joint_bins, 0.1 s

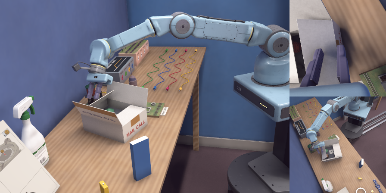R joints 13 70 7 38 17 65 98, 844 -44 112, 43 49 -76, 63 -77 -14, 27. Torso joints 470. Base. Camera 928 1112 642, -23 -87 -44, -95 29 -8

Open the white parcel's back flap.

128 126 127 129 128 126 128 96 128 128 128 128
